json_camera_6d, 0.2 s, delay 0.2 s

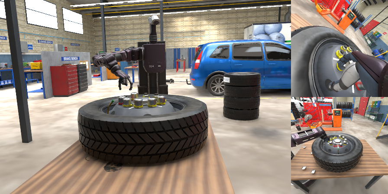R -125 -54 1459, 4 99 16, 92 2 -38, 57, tips 13 4 105, 20 74 106, 6 74 105, -8 34 55, -18 33 50. Base. Camera 463, -3 -98 -17
{"arm": {"position": [-0.125, -0.054, 1.459], "rotation": [0.379, -0.163, 0.911, 0.925, 0.024, -0.380], "gripper": 0.057, "thumb": [0.013, 0.004, 0.105], "index": [0.020, 0.074, 0.106], "middle": [0.006, 0.074, 0.105], "ring": [-0.008, 0.034, 0.055], "little": [-0.018, 0.033, 0.050]}, "base": [0.000, 0.000, 0.000]}

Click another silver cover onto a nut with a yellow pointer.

{"arm": {"position": [-0.193, -0.061, 1.533], "rotation": [0.233, -0.175, 0.957, 0.972, 0.000, -0.236], "gripper": 0.059, "thumb": [0.013, 0.003, 0.105], "index": [0.020, 0.075, 0.106], "middle": [0.006, 0.075, 0.105], "ring": [-0.008, 0.033, 0.055], "little": [-0.018, 0.033, 0.050]}, "base": [0.000, 0.000, 0.000]}
